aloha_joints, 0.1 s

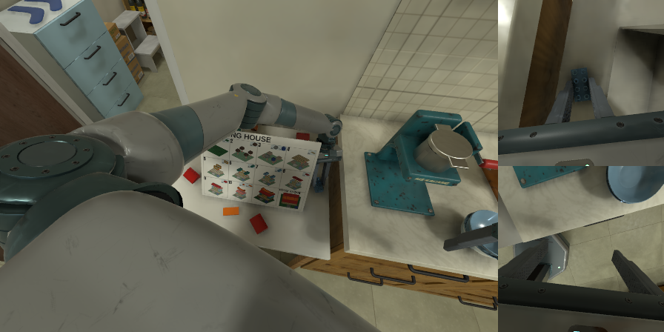R joints 122 65 -136 131 89 -69 61, 443 -361 310, 0 0 -100, 0 -100 0, 128. L joints 65 11 -99 55 102 -67 -101, 604 16 25, -29 -26 -92, -66 75 0, 31. Torso joints 829. Base. Head 34 58. Camera 113 36 799, 43 30 -85, 56 -83 0
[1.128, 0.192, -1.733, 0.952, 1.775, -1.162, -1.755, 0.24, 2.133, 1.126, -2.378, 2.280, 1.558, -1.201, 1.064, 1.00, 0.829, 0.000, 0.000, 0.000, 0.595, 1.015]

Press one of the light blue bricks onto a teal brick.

[1.146, 0.220, -1.729, 1.005, 1.773, -1.161, -1.701, 0.16, 2.133, 1.126, -2.378, 2.281, 1.557, -1.201, 1.065, 1.00, 0.829, 0.000, 0.000, 0.000, 0.595, 1.015]
